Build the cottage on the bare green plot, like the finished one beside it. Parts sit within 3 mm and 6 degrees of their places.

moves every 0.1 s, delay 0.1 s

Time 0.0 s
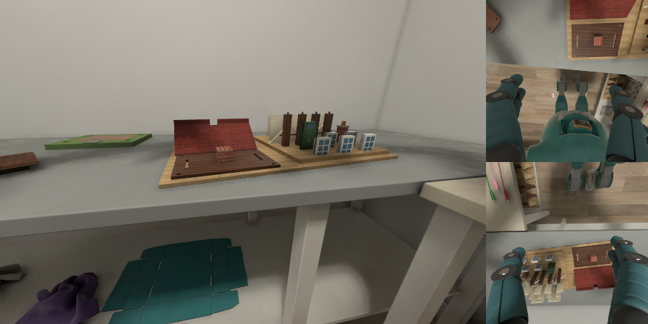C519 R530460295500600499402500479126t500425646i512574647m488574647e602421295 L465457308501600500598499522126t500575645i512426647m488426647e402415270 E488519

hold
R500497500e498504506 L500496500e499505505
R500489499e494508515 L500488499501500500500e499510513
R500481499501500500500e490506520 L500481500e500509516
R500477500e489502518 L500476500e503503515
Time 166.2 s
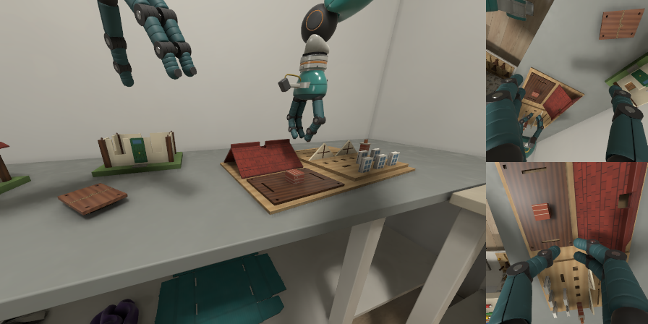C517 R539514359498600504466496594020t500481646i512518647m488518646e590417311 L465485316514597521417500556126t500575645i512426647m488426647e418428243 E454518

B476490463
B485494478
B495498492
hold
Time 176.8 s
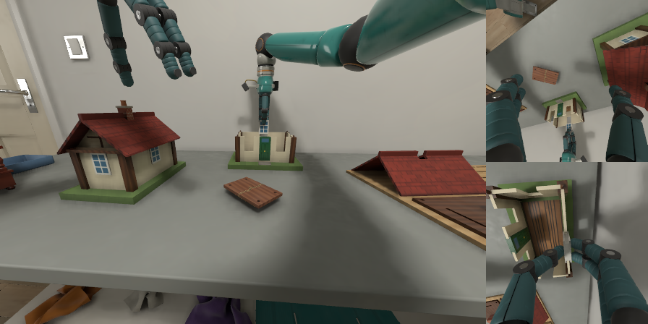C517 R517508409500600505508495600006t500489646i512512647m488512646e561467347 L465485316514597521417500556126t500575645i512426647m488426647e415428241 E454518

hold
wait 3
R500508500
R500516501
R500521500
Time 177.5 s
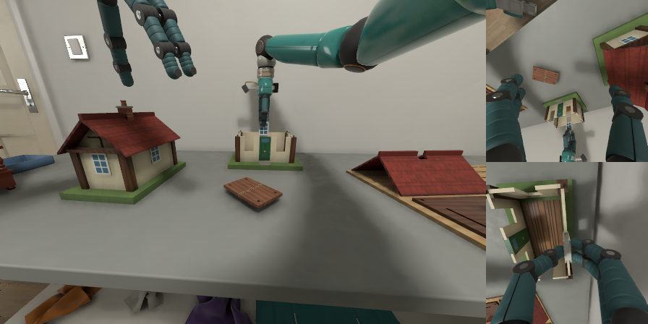C517 R517511409500600505508495600006t500489646i512512647m488512646e561468347 L465485316514597521417500556126t500575645i512426647m488426647e415428241 E454518

R500522500
R500517500
R500510500t500505498i500496498m500496498
Rt500502499i500499499m500499499
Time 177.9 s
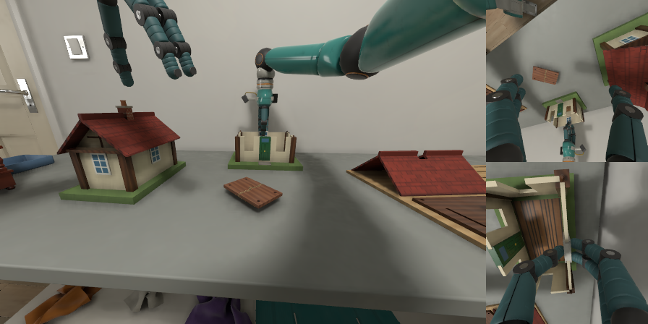C517 R517519409500600505508495600006t500489646i512512647m488512646e562471347 L465485316514597521417500556126t500575645i512426647m488426647e415428241 E454518

Rt500499500i500501500m500501500
Rt500498500i500502500m500502500
Rt500497500i500503500m500503500
Rt500496500i500505500m500504500
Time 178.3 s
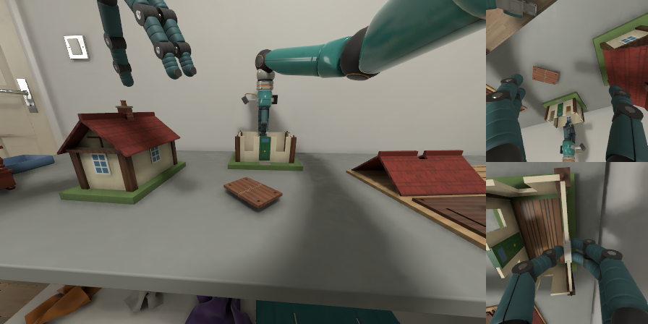C517 R517519409500600505508495600011t500487646i512514647m488515646e562471347 L465485316514597521417500556126t500575645i512426647m488426647e415428241 E454518

Rt500494500m500504500
Rm500502501
hold
hold
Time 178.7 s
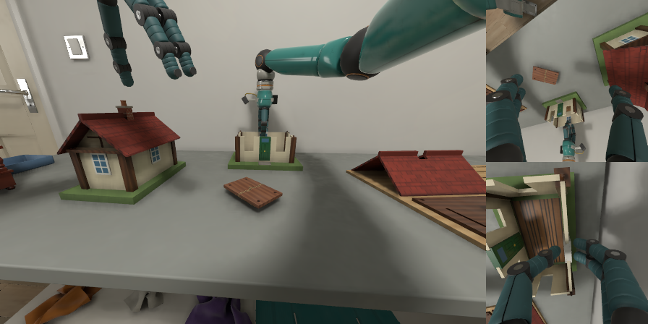C517 R517519409500600505508495600020t500481646i512518647m488518647e562471347 L465485316514597521417500556126t500575645i512426647m488426647e415428241 E454518

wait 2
R501491500
R503482499500499500500
R513478493500493500500
R523480486500487500500
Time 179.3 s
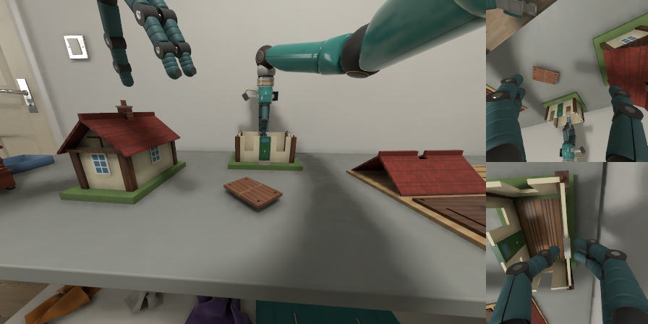C517 R518514408500600505506495600020t500481646i512518647m488518647e565468346 L465485316514597521417500556126t500575645i512426647m488426647e416428241 E454518

R530487482499484500500e537479486
R532496481499483500500e538472482
R532499481499482500500e535466479
R529499481499483500500e527460478
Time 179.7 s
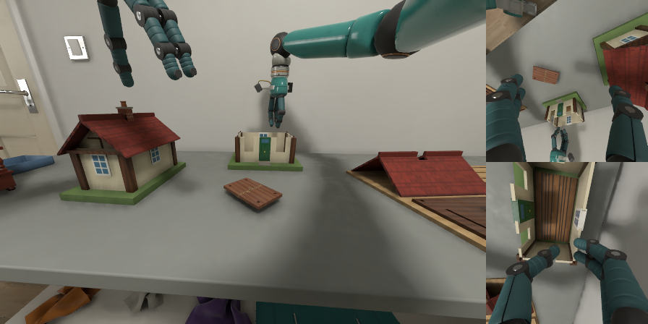C517 R532510400499600505482495598020t500481646i512518647m488518647e581456339 L465485316515597521417500556126t500575645i512426647m488426647e415429241 E454518

R521498486499487500500
R514499491499492500500
R508501495499496500500
R503500499
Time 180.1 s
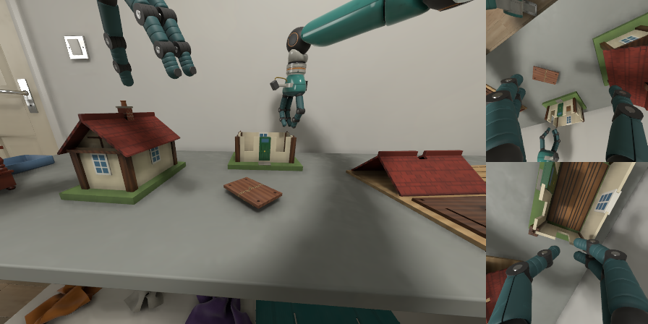C517 R540509395499600503465496594020t500481646i512518647m488518647e585444333 L465485316514597521417500556126t500575645i512426647m488426647e415428241 E454518

R500500500500500500500
hold
R500500500 B499500499
B494497492
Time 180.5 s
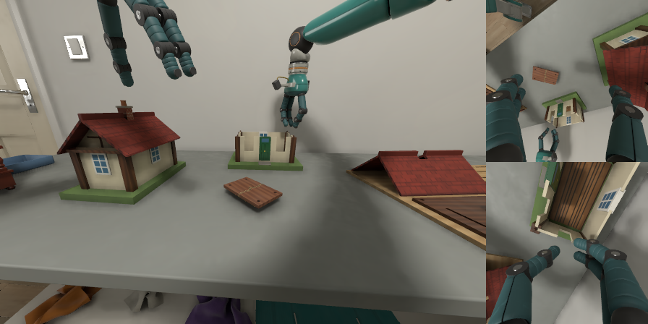C517 R540509395498600503465496593020t500481646i512518647m488518647e585444333 L465485316514597521417500556126t500575645i512426647m488426647e416428241 E454518

B486493480
B476488465
B466484452
B458480441
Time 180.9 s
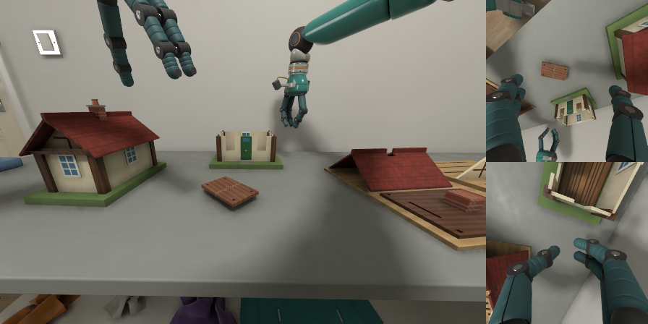C518 R541509395499600503465496594020t500481646i512518647m488518647e586444332 L465485316515597521417501556126t500575645i512426647m488426647e416428241 E454518

B453478434
B450477430
B449477428
B450478430
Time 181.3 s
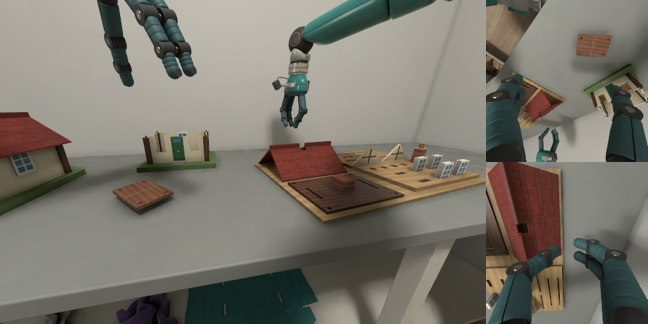C518 R540509395498600503465496594020t500481646i512518647m488518647e585444332 L465485316514597521417500556126t500575645i512426647m488426647e415428241 E454518

B454480435
B460482443
B468485454
B477489467
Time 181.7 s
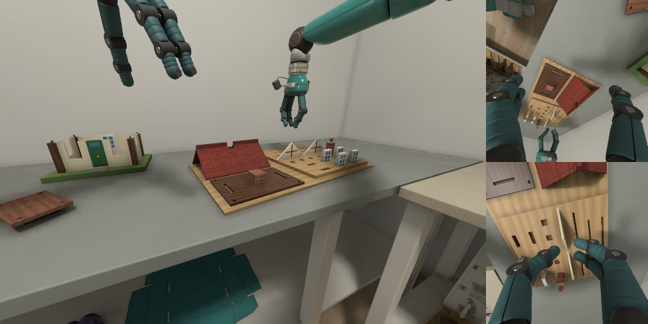C517 R540509395498600503465496594020t500481646i512518647m488518647e585444333 L465485316514597521417500556126t500575645i512426647m488426647e415428241 E454518

B487494481
hold
hold
hold
